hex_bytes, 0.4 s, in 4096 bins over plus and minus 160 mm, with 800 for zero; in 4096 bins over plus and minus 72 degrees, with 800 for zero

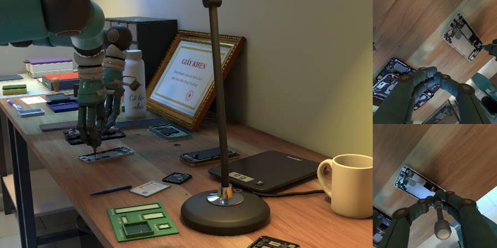R -227 335 1197, 0 100 0, -29 1 -96, 3, tips 0 -9 145, 12 9 146, -12 13 145. L -232 335 1341, -20 95 -23, -33 -29 -90, 0, tips 0 6 145, 12 -4 146, -12 -3 146. Base. Camera 391, -1 25 97, 100 2 0

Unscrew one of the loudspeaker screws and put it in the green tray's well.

800800800800800800FFF800800800800800800800800800800800800800800800FFF800800800800800800800800800800800800
